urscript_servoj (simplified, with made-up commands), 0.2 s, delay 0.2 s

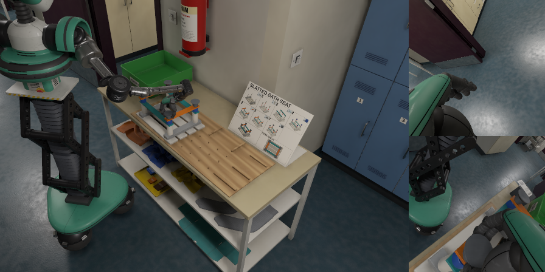R joints -49 42 56 76 94 -100 -122, 68 -597 172, 0 0 -100, 33 94 0, 29, tips 15 25 123, 23 70 124, 6 68 123, -10 40 63, -21 39 57. L joints 28 121 -53 138 59 -26 54, 328 377 332, 0 0 -100, -100 -1 0, 96, tips 15 12 123, 21 -106 124, 4 -106 125, -13 -107 122, -28 -104 102. Torso joints 419. Base. Camera -1293 -977 1220, 76 10 -65, 15 -99 2
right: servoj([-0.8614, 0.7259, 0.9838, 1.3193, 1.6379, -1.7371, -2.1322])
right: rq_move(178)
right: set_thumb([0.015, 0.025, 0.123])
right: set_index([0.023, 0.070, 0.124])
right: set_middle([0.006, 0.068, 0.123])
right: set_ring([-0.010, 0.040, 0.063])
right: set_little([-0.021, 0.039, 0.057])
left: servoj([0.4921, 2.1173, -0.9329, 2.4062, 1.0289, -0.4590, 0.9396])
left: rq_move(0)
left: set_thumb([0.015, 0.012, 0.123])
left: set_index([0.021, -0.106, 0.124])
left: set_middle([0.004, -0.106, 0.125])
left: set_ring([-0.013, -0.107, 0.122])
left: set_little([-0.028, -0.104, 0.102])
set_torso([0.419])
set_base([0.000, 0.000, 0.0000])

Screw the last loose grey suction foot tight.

right: servoj([-0.8740, 0.4825, 1.1248, 1.5078, 1.6205, -1.4789, -1.6205])
right: rq_move(220)
right: set_thumb([0.017, 0.043, 0.119])
right: set_index([0.022, 0.062, 0.123])
right: set_middle([0.006, 0.062, 0.122])
right: set_ring([-0.010, 0.040, 0.059])
right: set_little([-0.021, 0.039, 0.053])
left: servoj([0.4900, 2.1120, -0.9344, 2.4015, 1.0256, -0.4587, 0.9396])
set_torso([0.420])
